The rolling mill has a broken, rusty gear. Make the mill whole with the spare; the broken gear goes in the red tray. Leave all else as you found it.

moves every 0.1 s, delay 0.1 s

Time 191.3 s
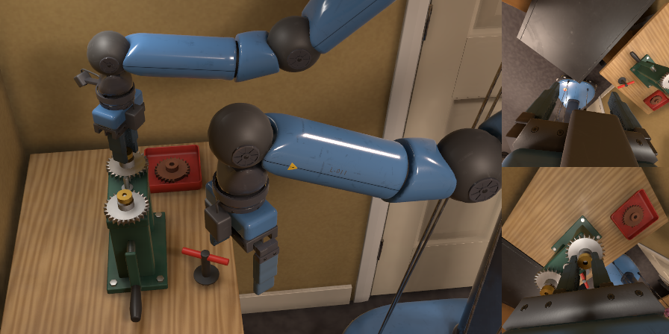C544 R442728496500600500550500587025e522671506 L498690399500600500442500582094e573656413

R501500500500536500500
R501500500500548500500
R501500500500554500500
R501500500500557500500
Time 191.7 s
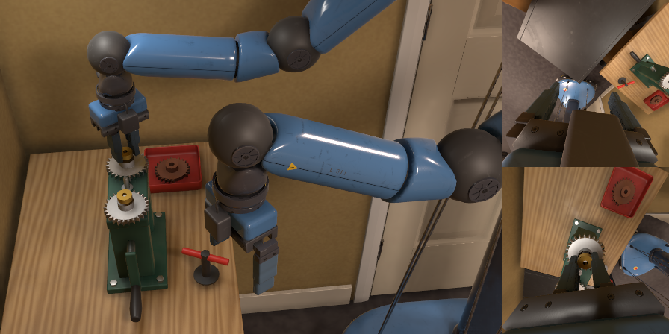C544 R442728496500600500592500540025e522671506 L498690399500600500442500582094e573656413

R501500500500558500500
R501500500500558500500
R501500500500558499500
R501500500500558499500
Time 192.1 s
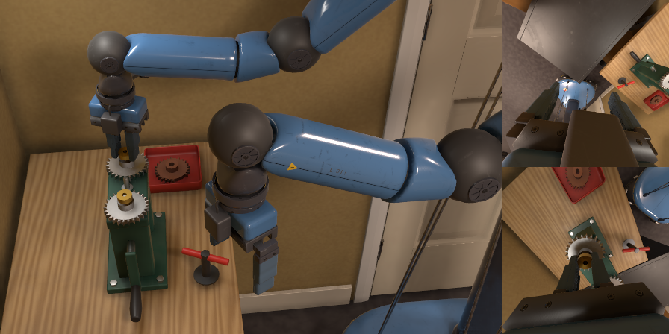C544 R442728496500600500589500455025e522671506 L498690399500600500442500582094e573656413

R502500500500558500500
R502500500500558499500
R502500500500558499500
R502500500500557499500
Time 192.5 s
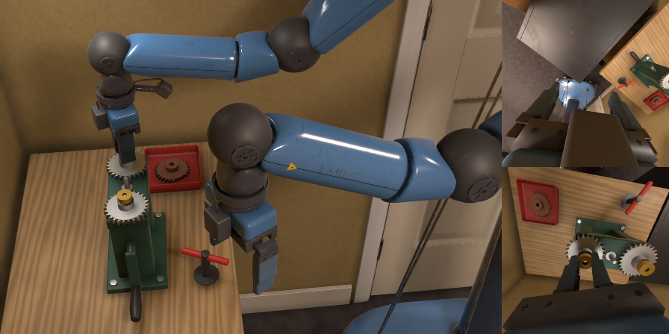C544 R442728496500600500511500401025e522671506 L498690400500600500442500582094e573656413

R502500500500557499500
R502500500500558499500
R502500500500558499500
R502500500500558499500
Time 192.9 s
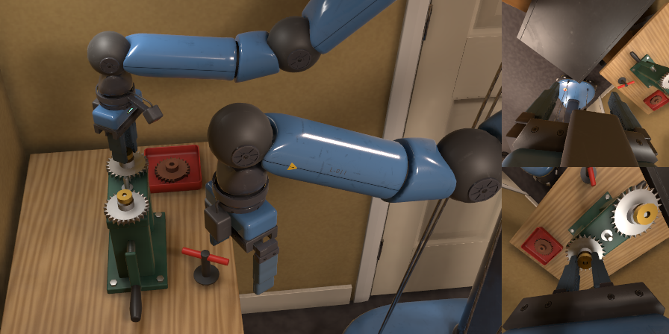C544 R442728496500600500430500428025e522671506 L498690400500600500442500582094e573656413

R502500499499558499500
R502500499499557500500
R502500499500557500500
R501500499500558499500
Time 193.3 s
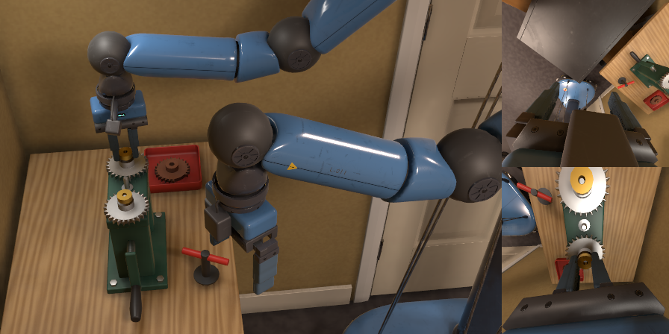C544 R442728497500600500400500496025e522671506 L498690400500600500442500582094e573656413

R501500499499558500500
R501500499500558500500
R501500499500557499500
R501500499500551500500
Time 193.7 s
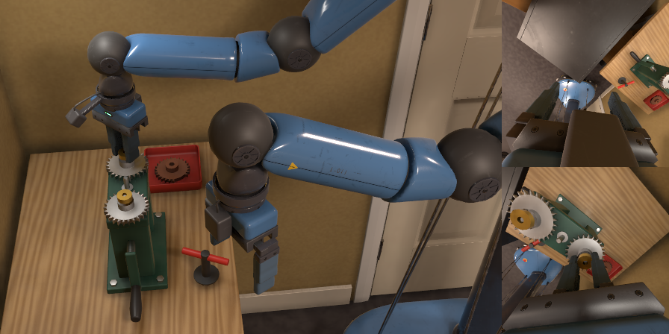C544 R442728496500600500434500575025e522671506 L498690400500600500442500582094e573656413

R501500500500543500500
R501500500499526500500
hold
hold
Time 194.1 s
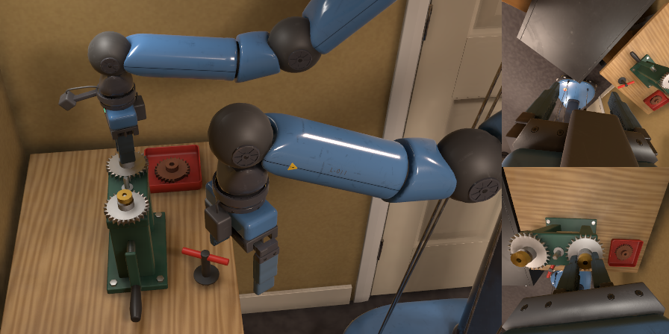C544 R442728496500600500469500595025e522671506 L498690399500600500442500582094e573656413

hold
R501500499500500500510
hold
hold
hold
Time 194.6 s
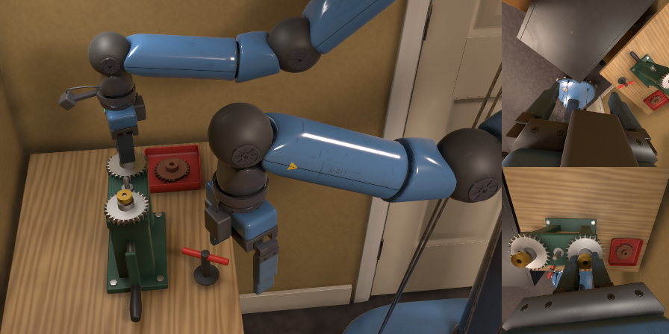C544 R443728496500600500470500595035e522671506 L498690400500600500442500582094e573656413

R500499500
hold
R500499500500490500500
R500500500500472500500
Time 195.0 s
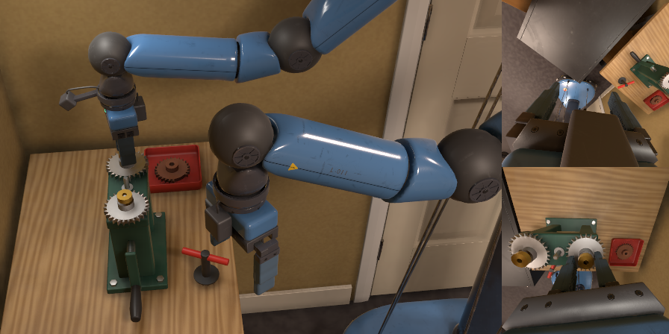C544 R443728496500600500464500593035e522671506 L498690399500600500442500582094e573656413

R500500500500457500500
R500499500500448500500
R500499500500444500500
R500499500500443500500
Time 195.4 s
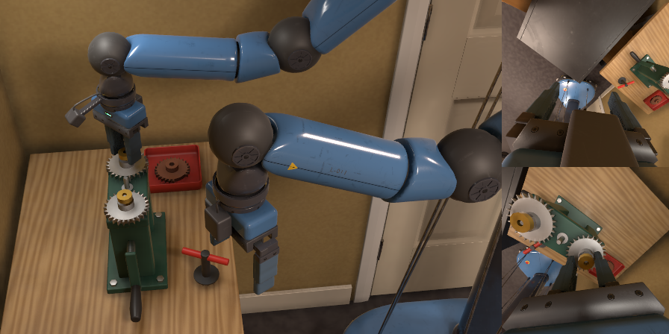C544 R442728496500600500406500534035e522671506 L498690399500600500442500582094e573656413

R500500501500443500500
R500500501500442500500
R501500500500442500500
R501500500500442500500
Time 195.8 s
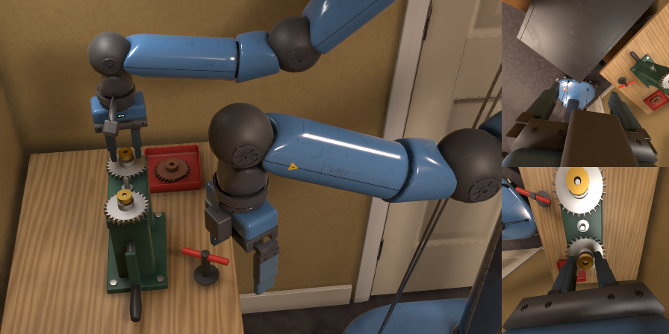C544 R442728496500600500409500459035e522671506 L498690399500600500442500582094e573656413

R500499500500442500500
R500499500500443500500
R500499500500443500500
R501500500500442500500
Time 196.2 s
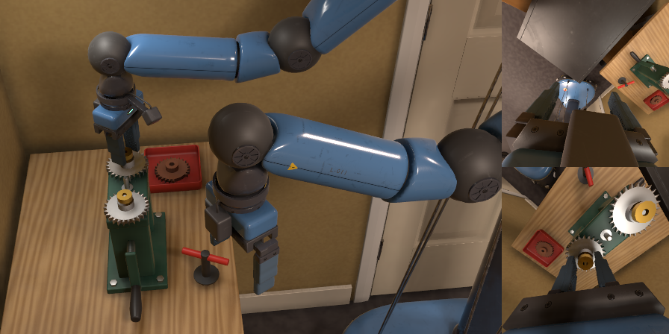C544 R442728496500600500484500401035e522671506 L498690399500600500442500582094e573656413

R500500500500442500500
R500500500500442500500
R500499500500442500500
R501499500500443500500
